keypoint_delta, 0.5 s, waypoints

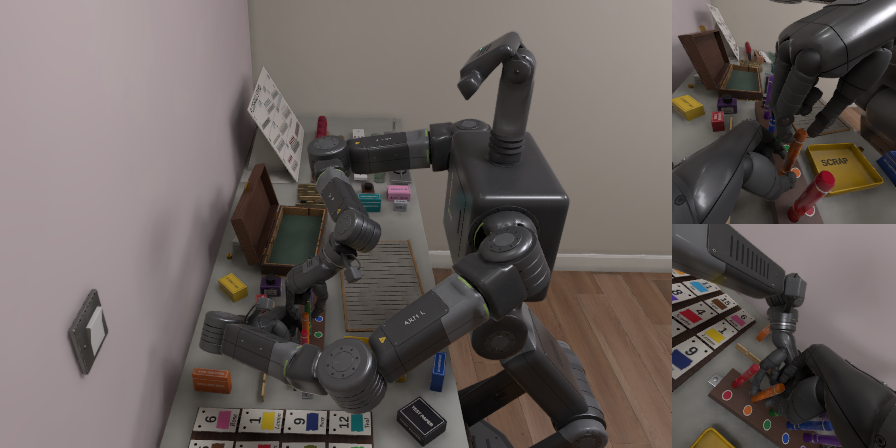R -49 834 904, 0 100 0, -100 0 -8, 11, tips 15 29 124, 15 65 125, 6 44 74, -10 40 66, -21 39 60. L -53 909 905, 75 67 -1, -1 0 -100, 10, tips 15 -29 124, 15 -65 125, 7 -42 71, -10 -40 64, -22 -41 56. Base. Camera 980, 1 56 83, 100 -2 0

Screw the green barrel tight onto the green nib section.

R499468500496501499505501500t500500500i499500500m500500500r500500500l500500500 L494494500499499495499499504t500499500i500500500m500499503r500500502l500500501
